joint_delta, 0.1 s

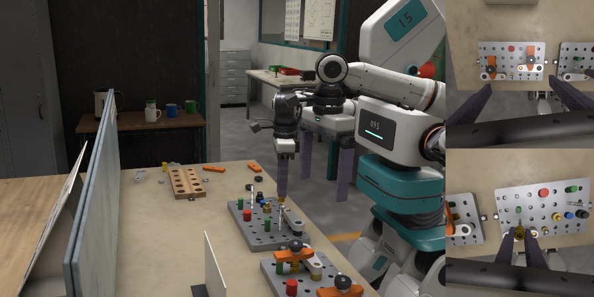R joints 102 -15 -84 44 -84 100 -105, 498 107 1002, 0 0 -100, -25 -97 0, 21. L joints 134 44 -118 69 -63 106 -149, 499 360 1126, 0 0 -100, 17 -99 0, 128. Torso joints 315. Base. Camera 890 1137 1476, -20 -93 -30, -98 21 0

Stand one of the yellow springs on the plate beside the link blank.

R491506496512497493505479 B500500500
